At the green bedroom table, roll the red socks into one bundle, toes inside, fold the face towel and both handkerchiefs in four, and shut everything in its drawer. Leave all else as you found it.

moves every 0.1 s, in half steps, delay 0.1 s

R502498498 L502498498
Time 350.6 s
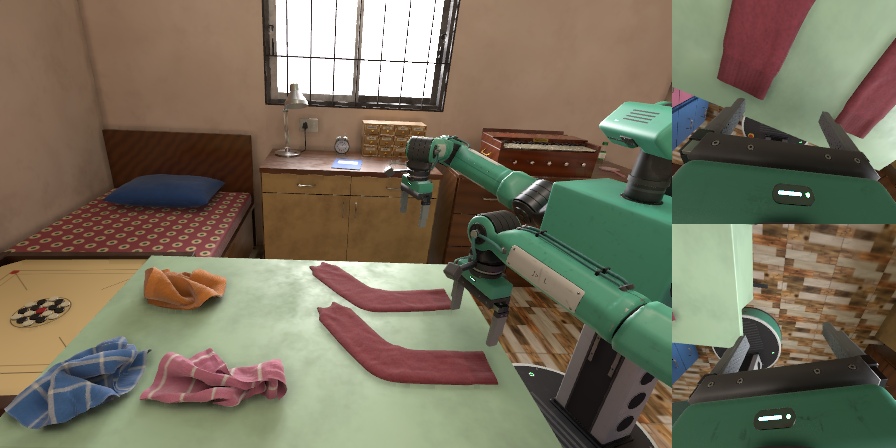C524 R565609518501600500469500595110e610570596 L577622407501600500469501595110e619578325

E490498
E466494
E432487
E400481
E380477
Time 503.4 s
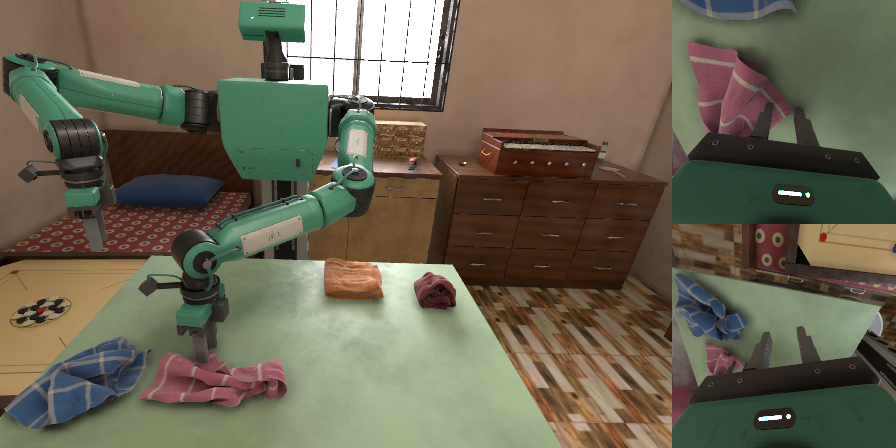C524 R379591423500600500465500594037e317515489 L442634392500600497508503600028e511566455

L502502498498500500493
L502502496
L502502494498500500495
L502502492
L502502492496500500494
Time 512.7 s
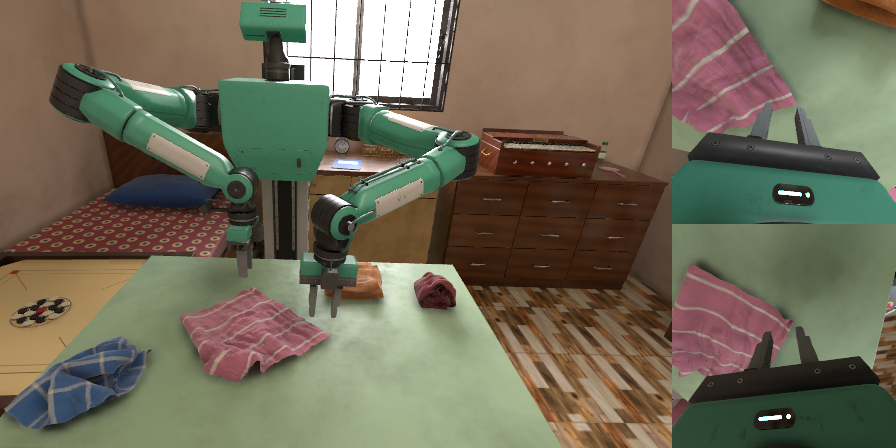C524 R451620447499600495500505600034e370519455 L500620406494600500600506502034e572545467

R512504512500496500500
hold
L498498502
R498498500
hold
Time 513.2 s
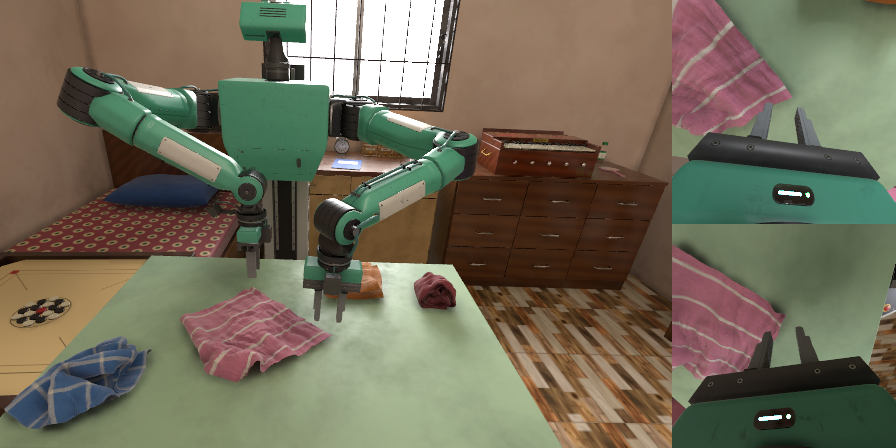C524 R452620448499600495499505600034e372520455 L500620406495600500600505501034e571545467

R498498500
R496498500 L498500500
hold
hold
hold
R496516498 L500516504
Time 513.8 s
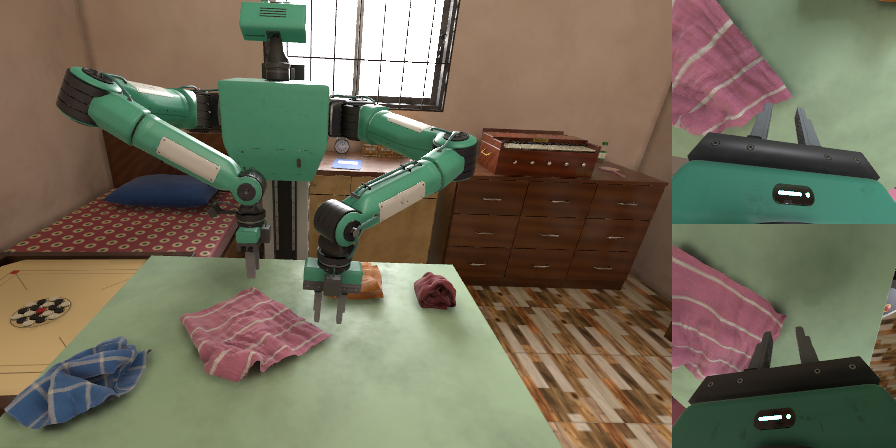C524 R452620447499600495499505600034e372520455 L500621405495600500600505501034e571546467

R494536496502500500497 L500534508500502498497e492510496
R492546494 L500544508500502496500
R492542496504500498500 L498540506
R494532498 L498534506500500498500
R498526502500500500500 L500526504
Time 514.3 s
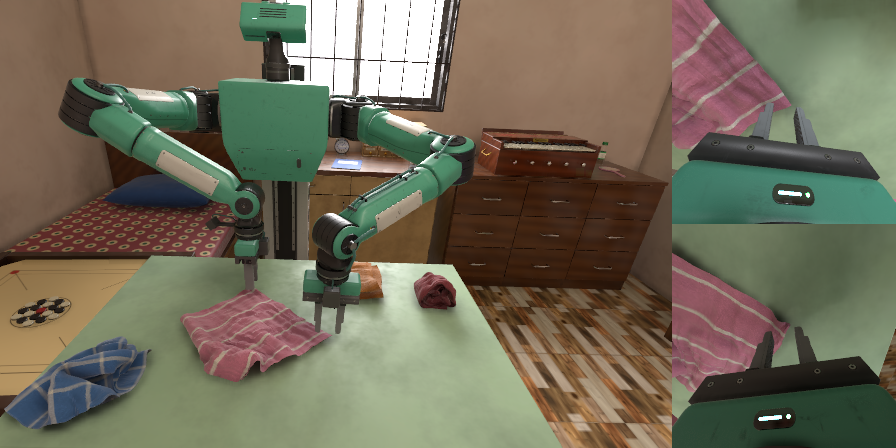C524 R450630446500600498499502600031e371527454 L501631407497600500600503500031e569549466

R500522502 L500522502
R500522502500500500496 L500520502500500500496
R498514498 L496512502
R498504496498500500494e508500498 L492506502498500500493
R498504494 L490506502500500502500
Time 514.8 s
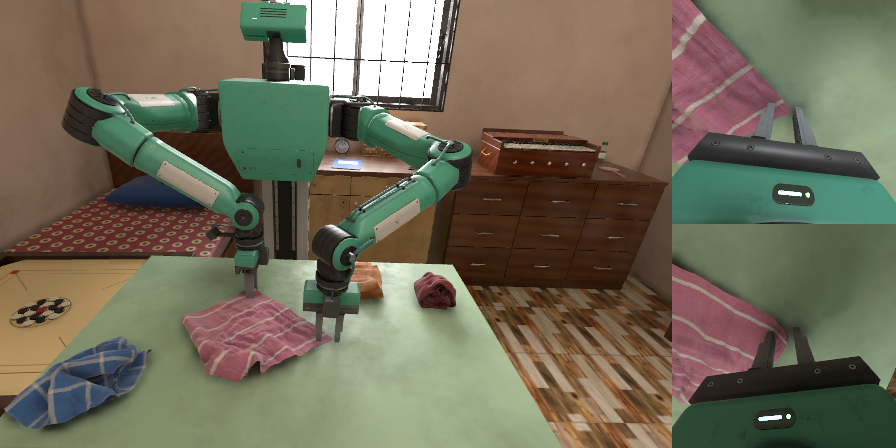C524 R450634446500600497499503600022e373530453 L500634407497600500600503500022e568551466

R498504494498500500495 L492506502500500502494
R498504492 L492506502500500502500
R498504492498500500493 L490506502500500502494
R498504492496500500500 L490506502500500504500
R498504494496500500495 L492506502500500504495
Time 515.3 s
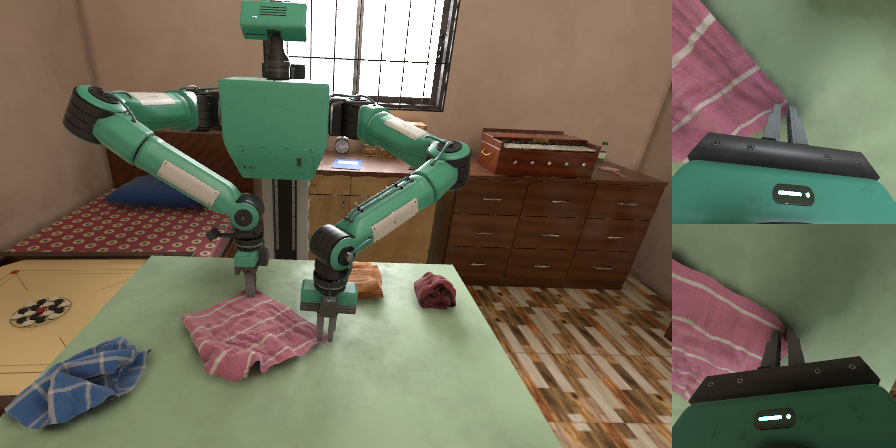C524 R450634444500600495499505600010e373529453 L499634407495600500600505501011e568551466

R498502496498500500495 L494506502500500502495
R498502498498500500500 L496504504500500502500
L496504504
L498504504500500500495
L498504502
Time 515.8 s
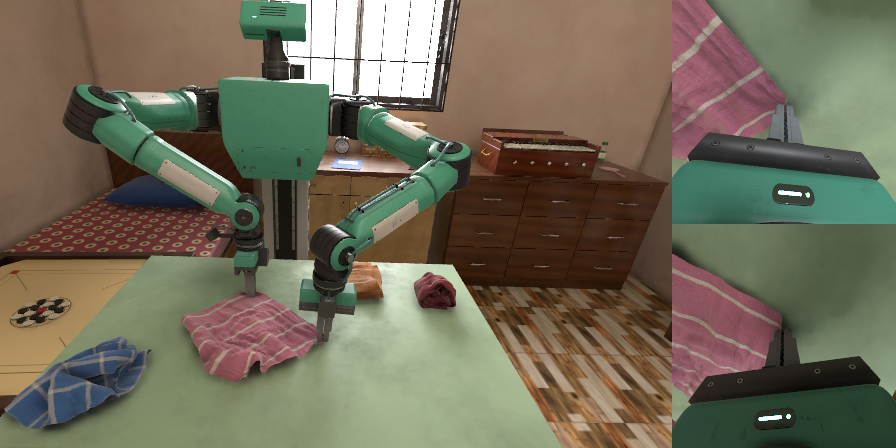C524 R450634443500600493499507600002e373529453 L498634407493600500600507501001e568552466

hold
hold
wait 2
R492492500500500498500 L498494508502494502500
R488480500 L496482514502488502500
R484468500500500496500 L494470516502482502500
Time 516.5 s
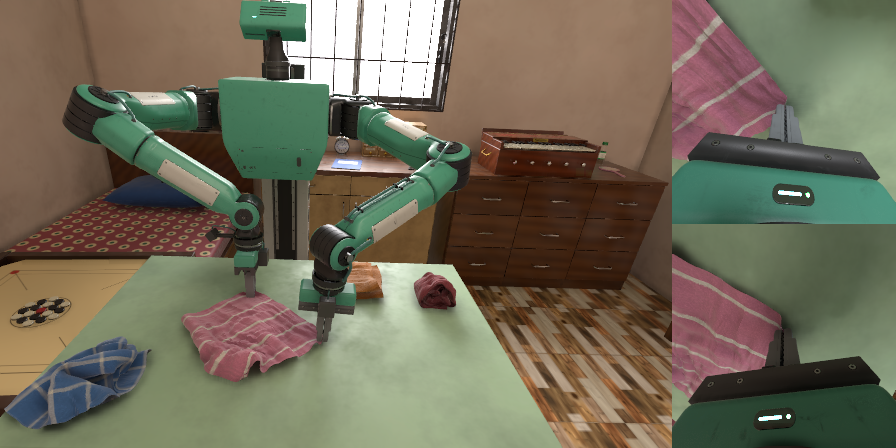C524 R449632443500600494499506600002e371528454 L498633408492600501600508505001e569551466

R484464502500500496500 L492462518504480502500
R482462502502500496500 L492460518504478502500
R484460502502500496500 L492458518504476504500
R482456500502500494500 L492456520506476504500
R480454502500500494500 L492454524506474504500
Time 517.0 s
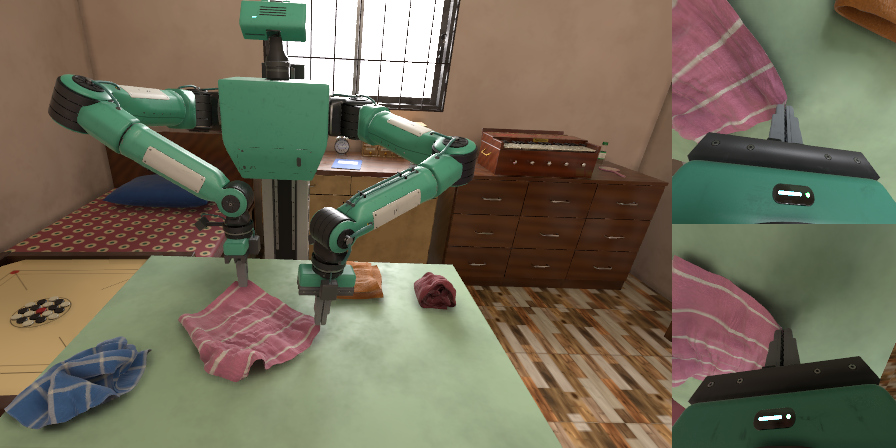C524 R445622443505600495499505600002e363522457 L496623412490599502596510525001e572548468

R478452500500500494500 L488452524506472504500e508476502
R480450502502500494500e462474520 L488450524506472504500
R480448500502500494500e466474520 L490448524506470504500
R478446500502500494500e462474522 L490446526506468504500
R478446500502500494500 L488446526506468504500
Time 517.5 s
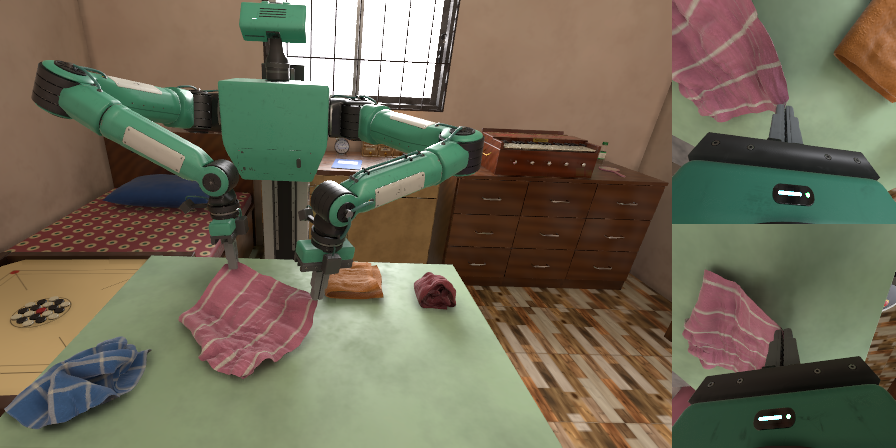C524 R440609443510599496499504600002e353515462 L493610418485599504586511550001e576541470

R478444500502500494500 L486444526508468504500
R478444500502500494500 L486444526508468504500
R476444500502500494500 L488442528506468504500
R478444500502500494500 L488442528506468504500
R478444500500500494500 L486442528508468506500
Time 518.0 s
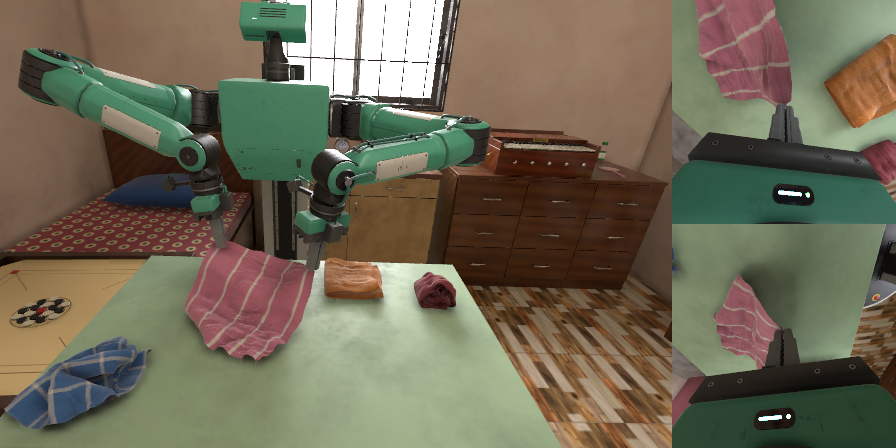C524 R434595442516599497499503600002e342511469 L490595424481598504567510573001e579536472

R480442500500500494500 L486444528508466506500e506474506
R480444500502500492500 L486444528506468504500
R480444500502500494500 L486444526506468504500
R480446500502500494500e476488524 L486446528506468504500
R482448500502500494500e478486524 L488448526506470504500
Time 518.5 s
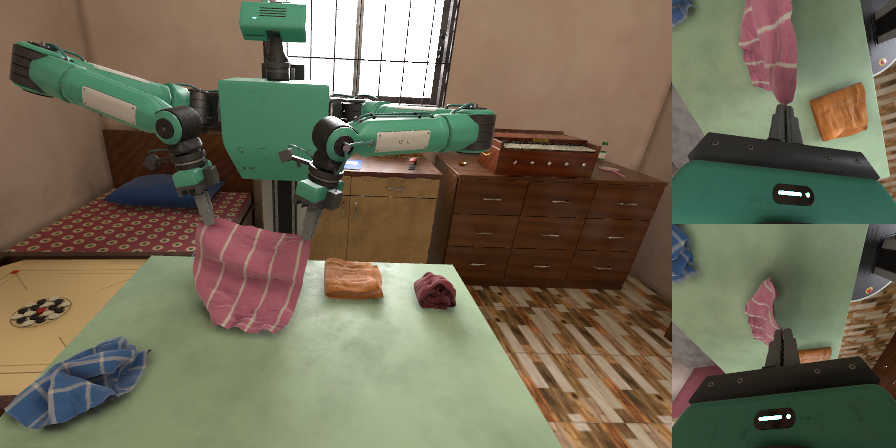C524 R429581442522598498499502600002e333507476 L486581431475597503542508590001e581530474

R482448498502500494500 L488450526506472504500
R484450498500500494500 L488450524506472504500
R484454500500500494500 L488452524506474504500
R484456500502500496500 L488454522506474504500e500476504
R486458500502500496500 L488458520506476504500e500476504
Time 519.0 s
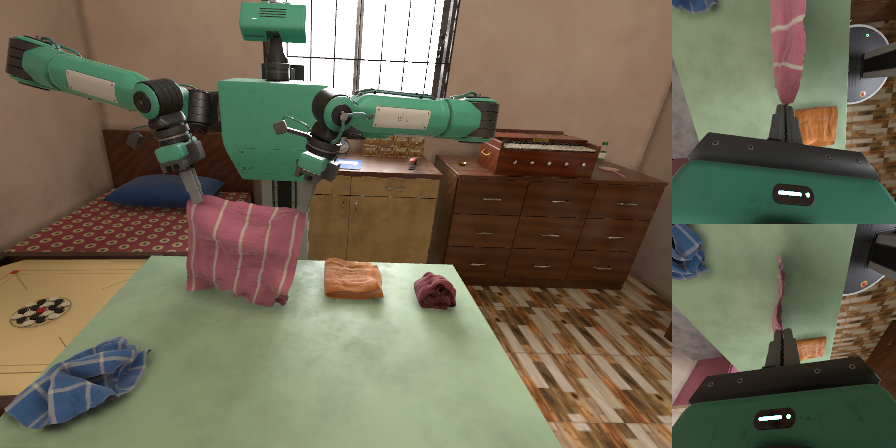C524 R425568441527596499500501600002e328505482 L483569437472596502519504598001e582524476

R488460500500500496500 L488462520504478504500
R490464500500500496500 L490464518504480504500
R490468500502500496500 L492468518504482502500
R492474502 L494472516504484502500
R496484502 L496484510
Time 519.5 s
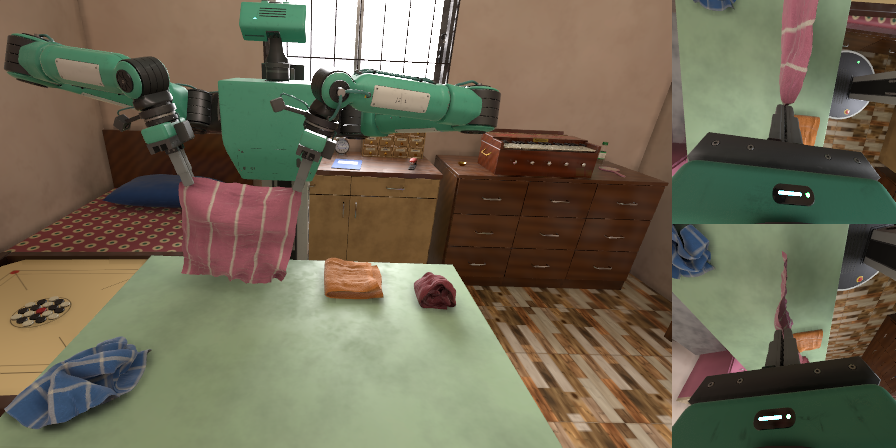C524 R422560441530595500499500600002e325504486 L481561441469595500502501600001e583519477

R498492502 L498492504
hold
hold
hold
hold
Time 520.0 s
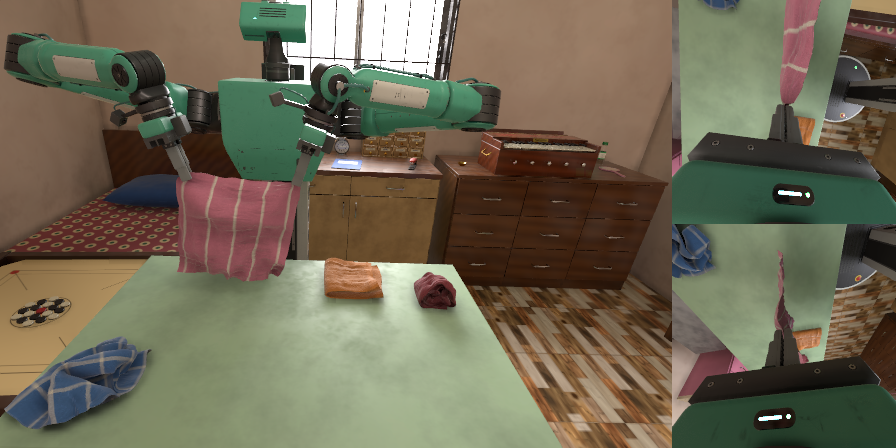C524 R422559441530595500499500600002e325504486 L481559441469595500500500600001e583519477

hold
R502500504 L500498504
L500498504500498500500
R500498504
hold
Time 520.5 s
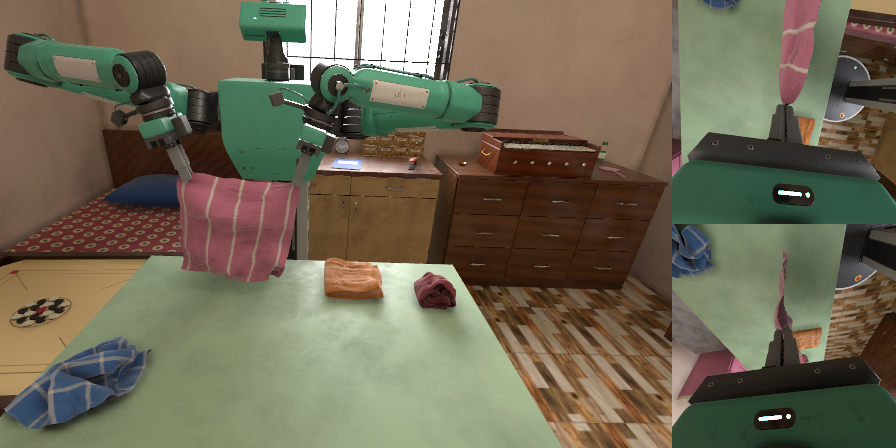C524 R422559441530595500499500600002e325504486 L481559441469595500499500600001e583519477

hold
hold
hold
hold
hold
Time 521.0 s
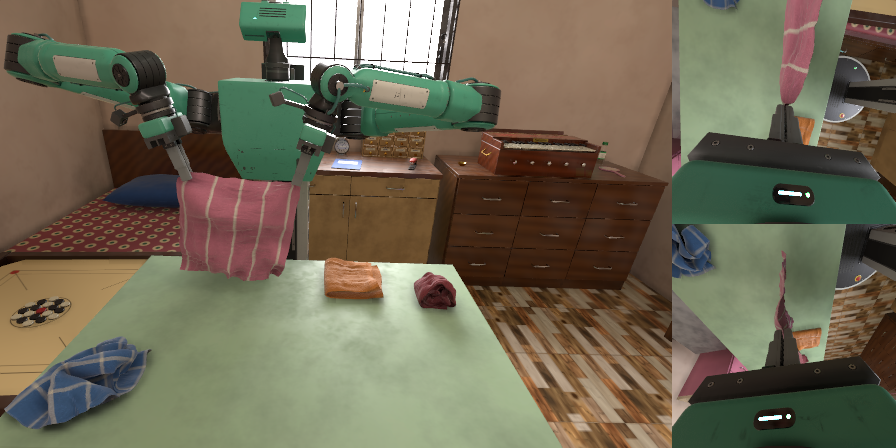C524 R422559441530595500499500600002e325504486 L481559441469595500499500600001e583519477

hold
hold
hold
hold
hold
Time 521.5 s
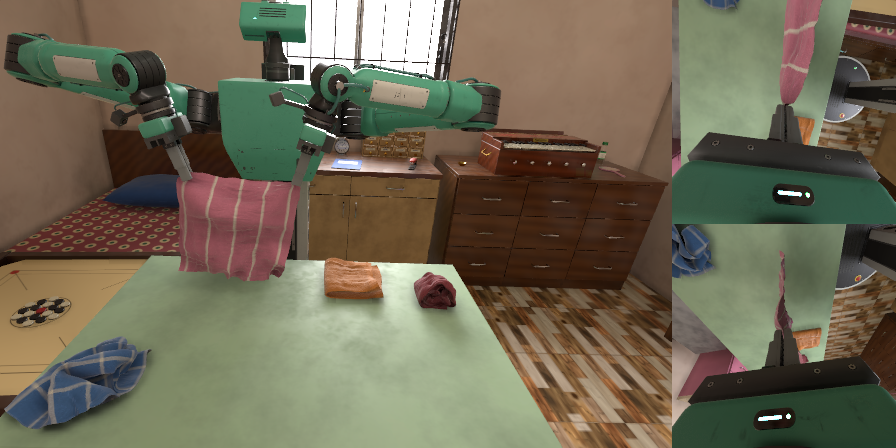C524 R422559441530595500499500600002e325504486 L481559441469595500499500600001e583519477

hold
hold
hold
hold
hold
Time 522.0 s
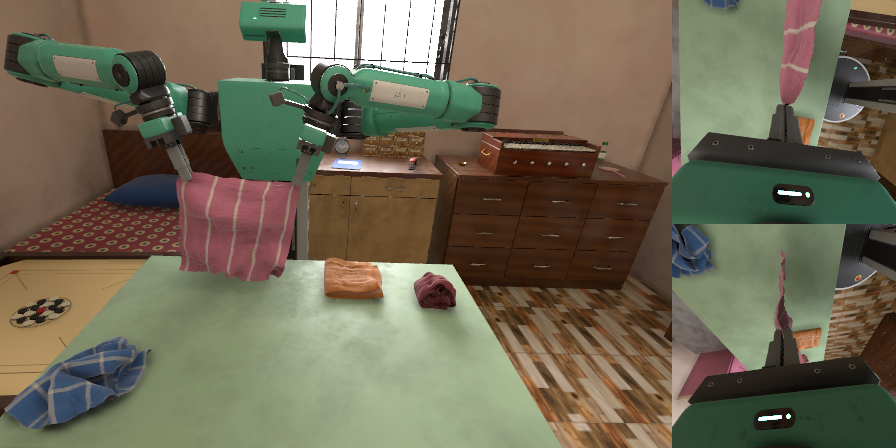C524 R422559441530595500499500600002e325504486 L481559441469595500499500600001e583519477

hold
hold
hold
hold
hold
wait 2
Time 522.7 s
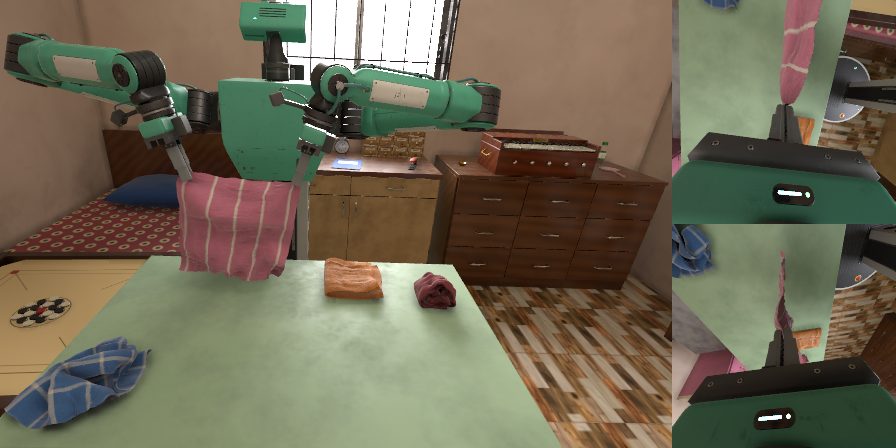C524 R422559441530595500499500600002e325504486 L481559441469595500499500600001e583519477

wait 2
R502504524502500500500 L502504522504500500500
R502510544506500500500e492500508 L504510544506500500500
R502514556508500500500e490502510 L506514556508500500500
R502512556508500500500e490504508 L506512556508500500500e514502512
R502514554508500500500e492506506 L504512554508500500500
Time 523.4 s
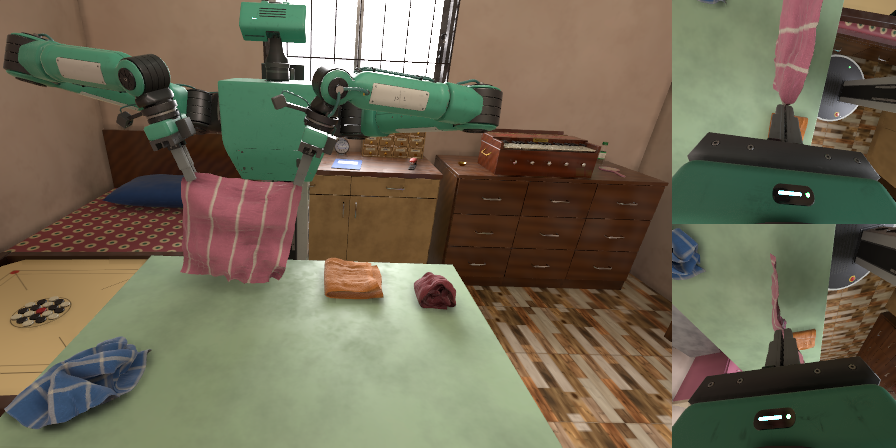C524 R422561450530595504500496600002e322505488 L482562450469595504499496600001e585520480

R502514552510500500500e490506506 L504512552508500500500
R502514554510500500500e490506506 L504516554510500500500
R502512554508500500500 L504514554510500500500
R502512554508498500500 L504514554508500500500
R502514554508500500500 L504512554508500500500
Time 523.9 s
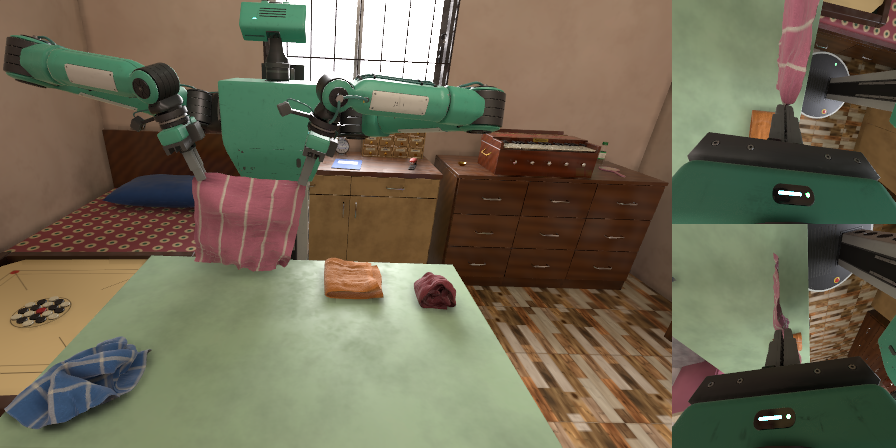C524 R423565463530595511500488599002e320506490 L482566463469594511499488599001e589521483

R502514554510500500500 L504512554508500500500
R500514552510500500500 L504514552508500500500
R500514542508500500500 L504514542510500500500
R502514528508500500500e500502498 L504514528510500500500
R502514504 L502516504
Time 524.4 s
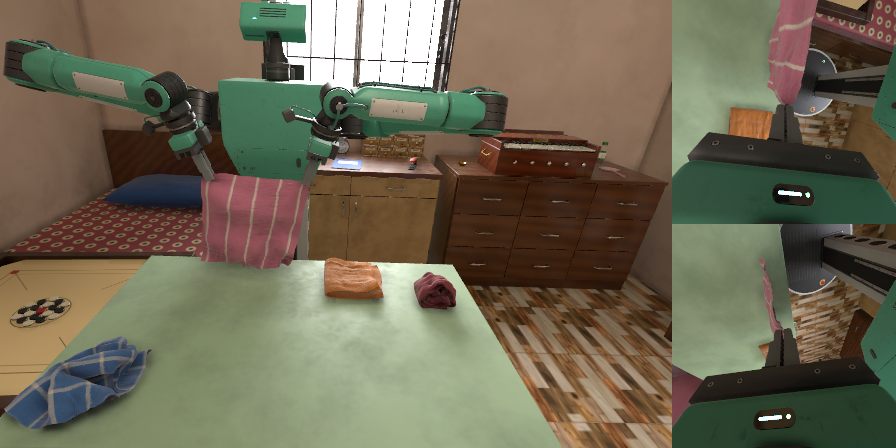C524 R423569475530593518500481598002e319508491 L483569475469593518499481598001e591524485

R502516480 L502518480e494506494
R502518458 L502518458e490506490
R500520446 L500518446e492508488
R500520442 L500520442
R500520444 L500518442
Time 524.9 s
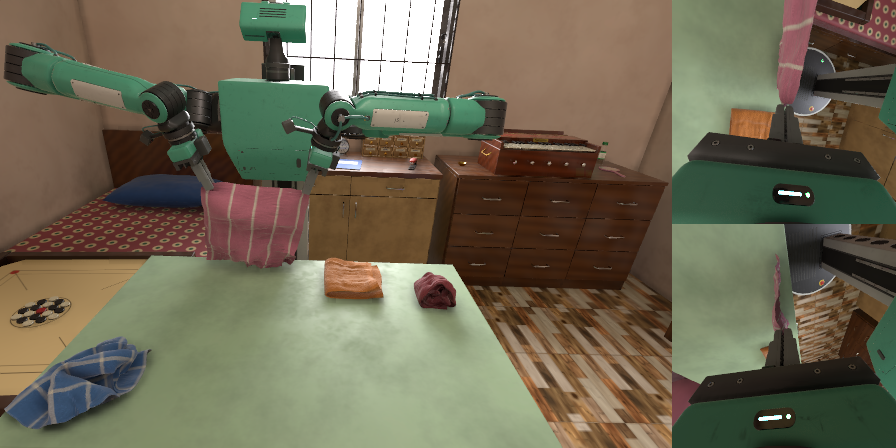C524 R423574466530593520499479598002e322510486 L484574467469593520499479598001e589526482

R500520444 L500520444
R500520444 L502520444
R502522446e520510476 L502522446
R502524446e520512476 L500524448
R502524446e524512474 L500524448
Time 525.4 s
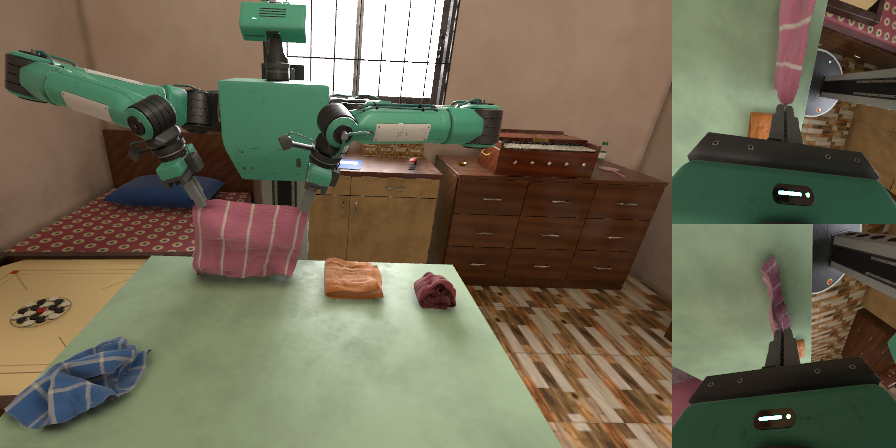C524 R423581450530593521499479598002e326514480 L484581450469593520499479598001e585530478

R500524448 L500524448
R500524450 L500526448
R500526450 L500526448e480508482
R502526450 L500526450
R502526452498500500500 L500524452498500500500
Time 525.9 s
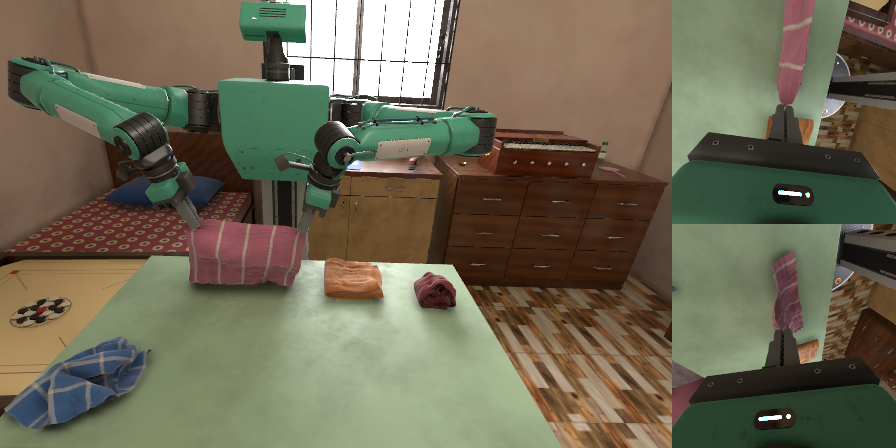C524 R423587437530593521499478598002e332518474 L484587437469593520499479598001e581533473

R500526456494500500500 L502528456496500500500
R500528458490500500500 L502528460492500500500
R500528462490500500500 L500528462490500500500
R500528464490500500500e516510486 L500528464488500498500
R500528464490500500500 L500528464488500500500
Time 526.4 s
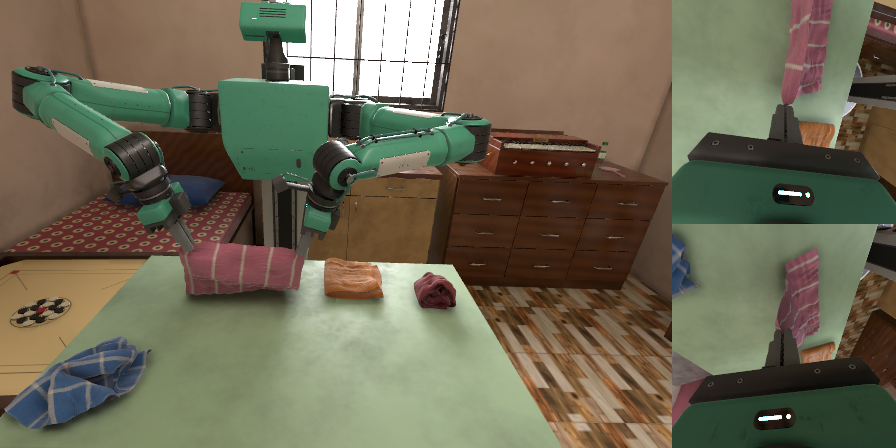C524 R424595425530594516499484599002e335522471 L484595426469594515500484599001e577537471

R500530464490500500500 L500528464490500500500
R500530464490500500500 L500528464490500500500
R500528464490500500500 L500528464490500500500
R500528464488500500500 L500528462490498500500e488510492
R502528464488500500500 L500528464490498500500
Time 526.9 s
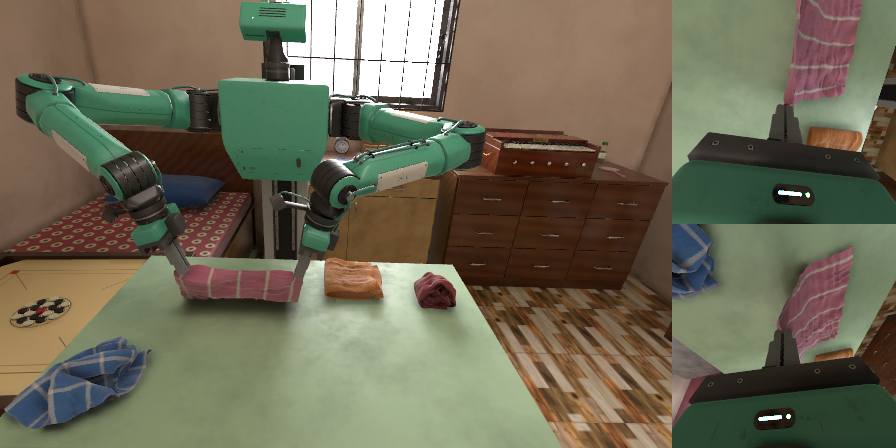C524 R424604414530595507499493600002e338526468 L484604415469595506499493600001e574541468

R502528464490502500500e516516488 L502526464490500500500
R500526466490502500500e516512488 L502526466490500500500
R500516480e510512492 L500518480
Re506506496 L500506494
R500498502 L498496502498500500500
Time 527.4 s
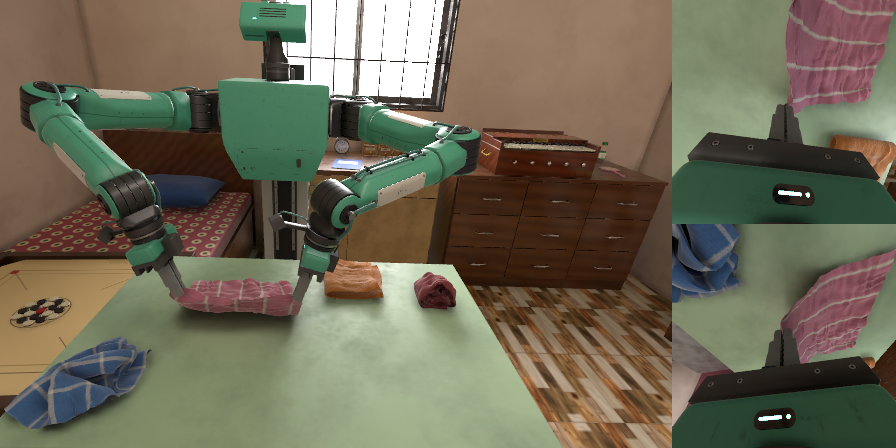C524 R424609407530595500499500600002e341528466 L484610407469595500499499600001e572542467

hold
L500496502
hold
R500496504498500500500 L500498504498500500500
R498494520494500498500 L498496520494500500500
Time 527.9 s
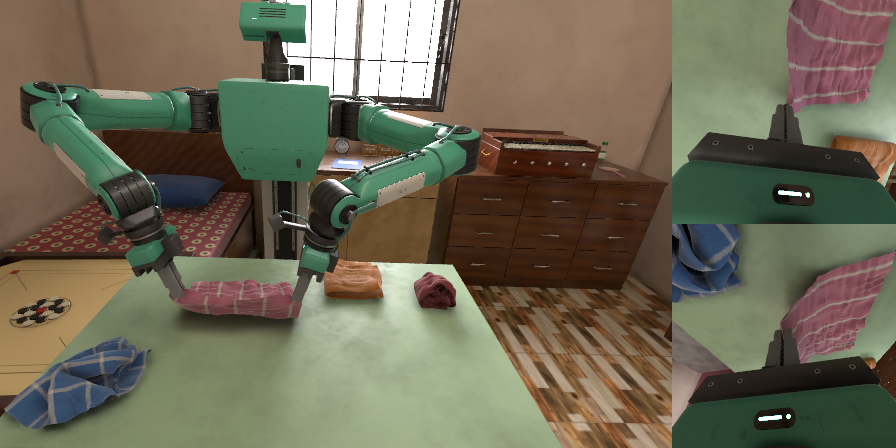C524 R424609408530595500499500600002e341528466 L484609408469595500499500600001e572542467

R494492536488500498500 L496492536488500500500
R492492546486500500500 L494490546484500500500
R492492546486500500500 L492492546482500500500
R492496546486500500500 L492496546484500500500
R490498544486500500500 L492498546484500500500
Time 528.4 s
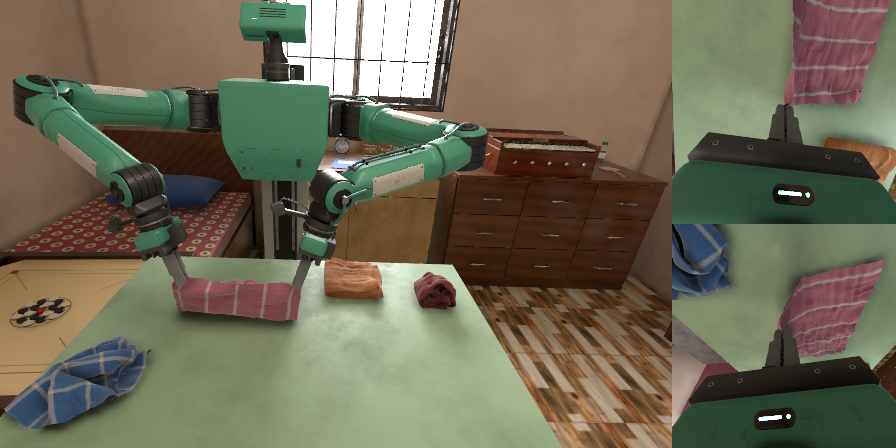C524 R422608419531594487500513599002e333525472 L482608419469594486499515599001e579541472

R488502546486500500500 L492502548484500500500
R488506548484500500500e476490522 L490508552482500500500e516500512
R488510550482498500500 L488512554482500500500
R488514552484498500500 L490512554482500500500
R488518550484500500500 L490516554482500500500
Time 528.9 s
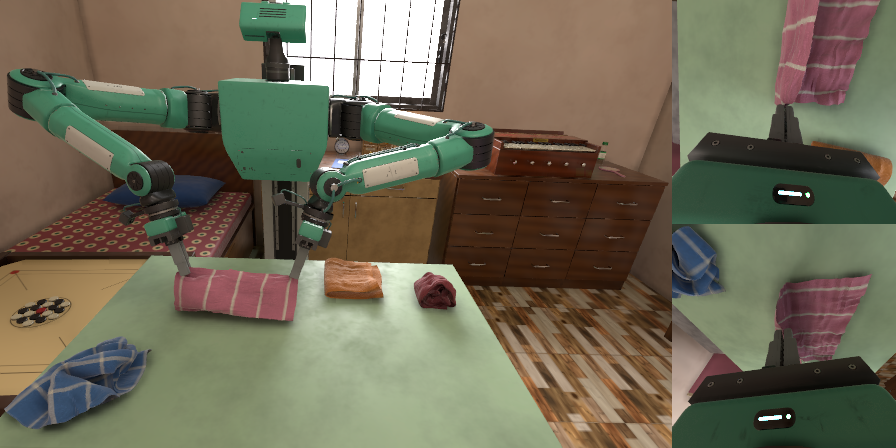C524 R419610431531591474499528596002e325523479 L480611432469590471499531595001e583542476

R488520546484500500500 L490520550480500500500
R490524544484500500500 L490524546482500500500
R492528540486500500500 L492528542484500500500
R492530536486500500500e484532512 L492530540484500500500
R492532534486500500500e486538512 L492532538484500500500
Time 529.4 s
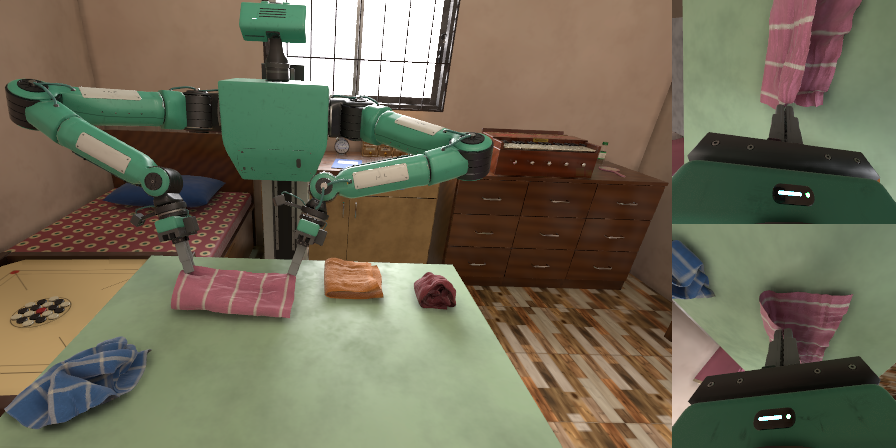C524 R417617440531587463499540592002e319530484 L478617442469585458499544590001e584550477

R492532534486500500500e484542514 L492532536484500500500
R494532530486500500500e486544512 L494530532484500500500
R494530526488500500500 L496528528488500500500
R498526524492500500500e490544512 L498526524492500500500e494528504
R500524520494500500500e490548516 L498524522492500500500e494522502
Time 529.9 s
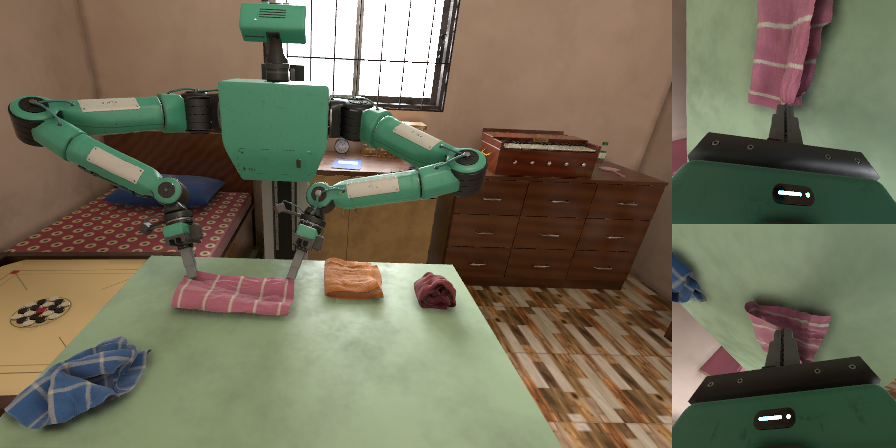C524 R415625448531583453499550587002e315541488 L476626450469579448499555584001e583560479

R498524518494500500500 L498524520492500500500
R498524518494500500500 L498524518494500500500
R498522518494500500500 L498522516494500500500
R500512512 L500514510
R500504506
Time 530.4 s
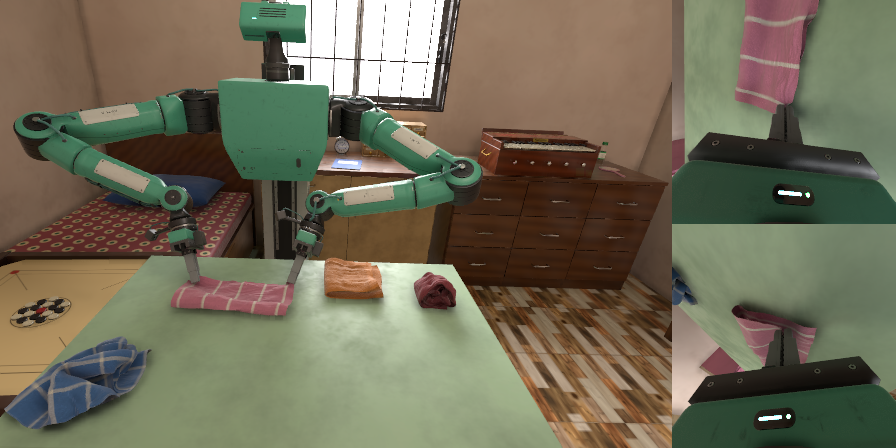C524 R415631451531580449499553585002e314550491 L476631454469577444499559581001e582566480

hold
hold
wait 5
R500496506 L500498500
R498494512 L500496500
R498494516 L498496500
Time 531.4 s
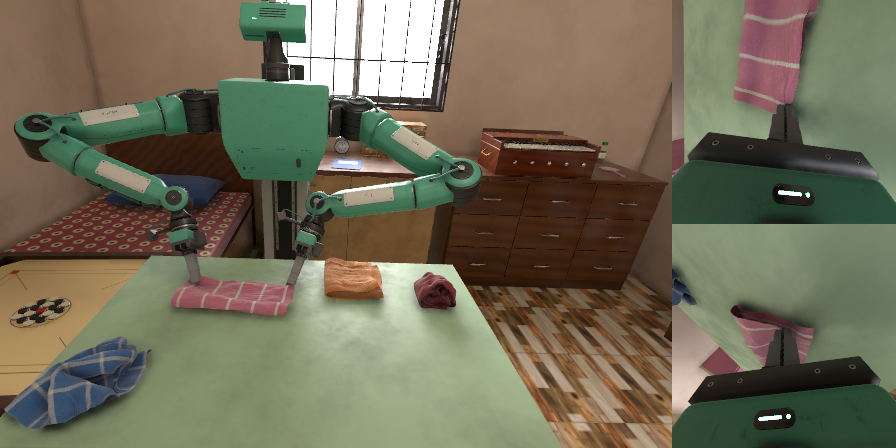C524 R414630452531581450499553585002e313550491 L476631453469577444499559581001e582566480

R498494518 L498496500
R498496516 L498498500
R500500514 L498498500
R500502516 L498498500
R500502514 L498496500
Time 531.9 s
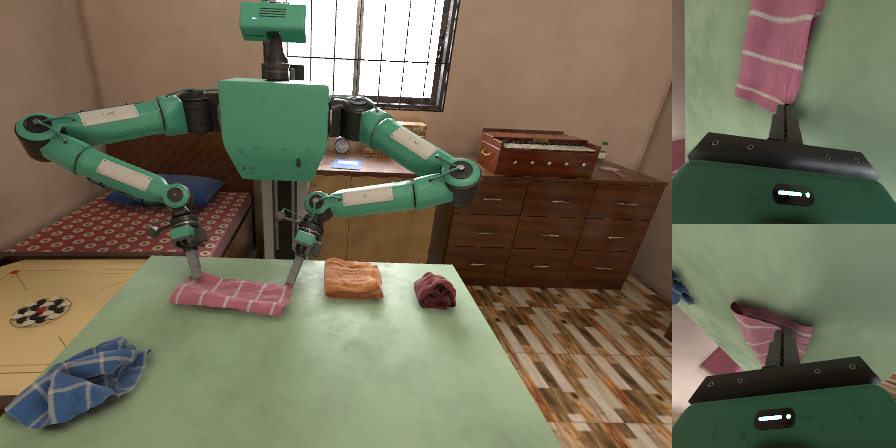C524 R414630456531581450499553585002e312551493 L475630453469577444499559581001e582566479

R500500510
hold
hold
hold
R502498498500500500507 L500496498500500500510
R502496496500500500516 L500494496500500500517
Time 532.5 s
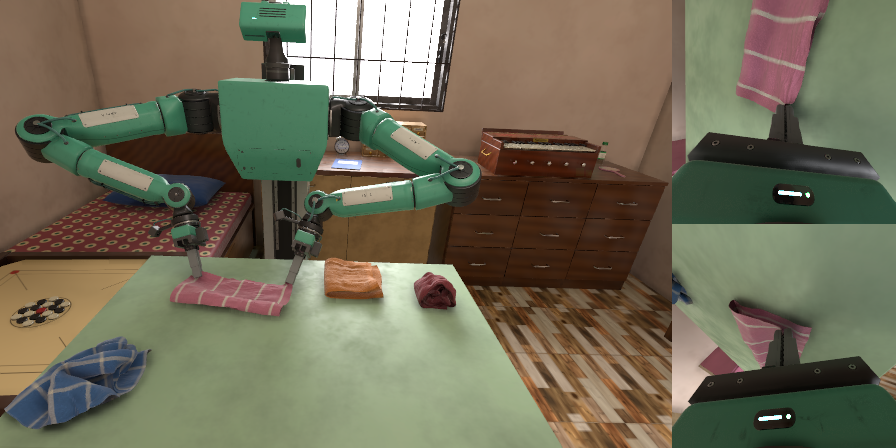C524 R414630457531581450499553585002e312551493 L475630453469577444499559581003e582565479

R500494494 L502494494
R498492496 L502492496
R488488504 L510488506
R476482514 L516482516
R466480520e468496550 L522480522
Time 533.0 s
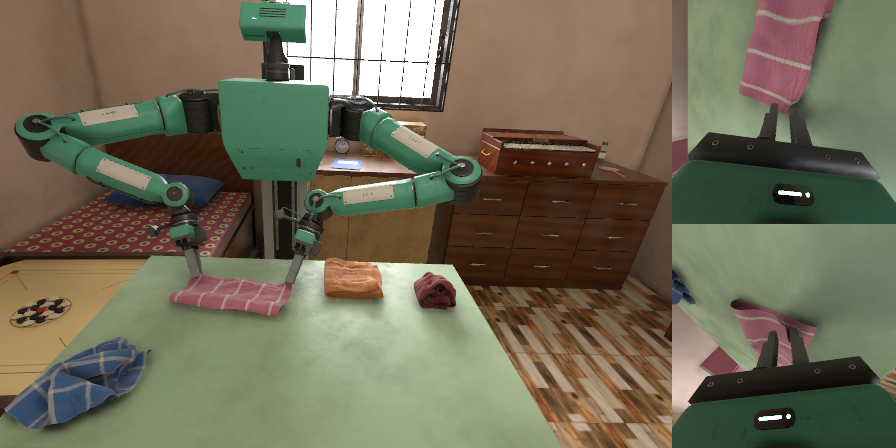C524 R412628457531581450499553585018e310549496 L477628453469577444499559581018e584563480

R466480518502500500503 L522478520502500500503
R468476502512502504500 L524472506512498498500
R474468486522502506504 L524464492522496498504
R478462478530502508500 L526460484530494498500
R478460478532502508503 L524458486532494498503e512434498
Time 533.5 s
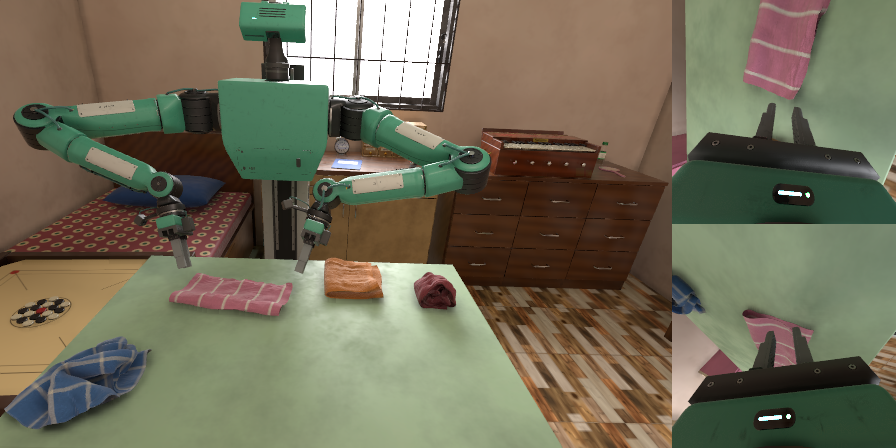C524 R404621456528588461499541591025e305541502 L483620453472584454498547588025e589554483

R478458480530502508500 L524456488532494498500e510438500
R478458482530502508503 L524456490530494500504e508444504
R476458482532502510500 L524456490530492500500e510452506
R478458482532504510504 L526458488532492498503
R478460482532504508500 L524458488532494498500
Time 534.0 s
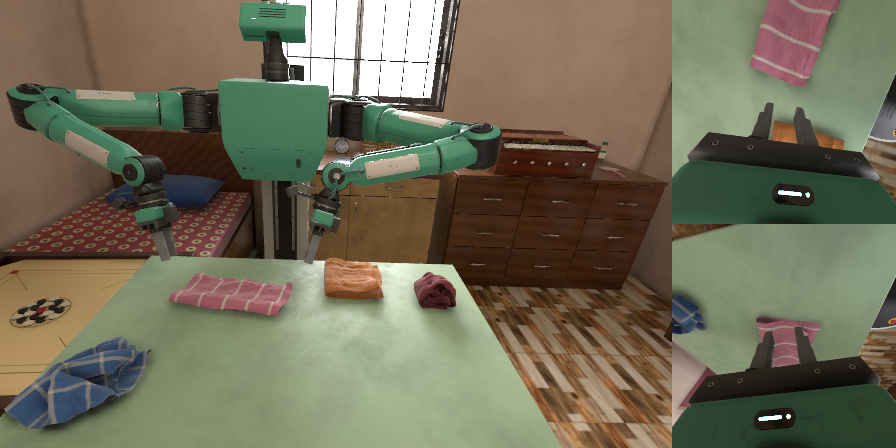C524 R398612451521596484498517599035e308530498 L488610450474593475493524597035e592540484

R480462482530502506500 L522460490530494498500
R488474490518500504500 L514472496518496498500
hold
hold
R500498502
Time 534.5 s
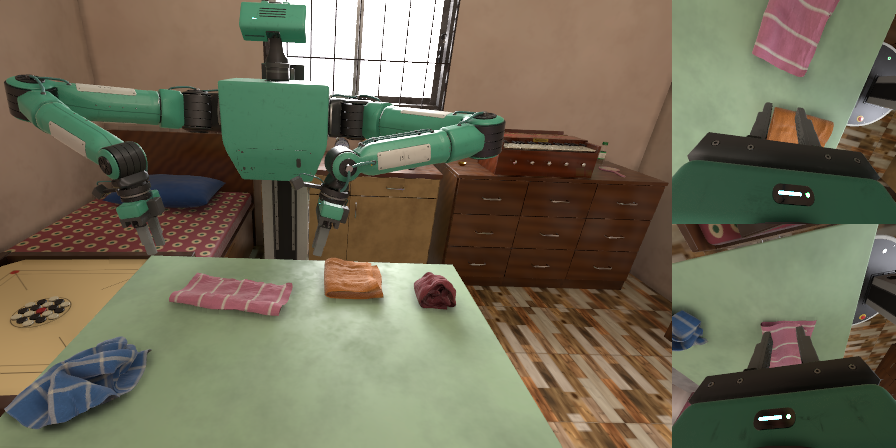C524 R395606448517598500499500600035e310527496 L492603448476597491490507599035e592536484

hold
hold
hold
L500500502
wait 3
R508506504500494502500 L478512496502504496507
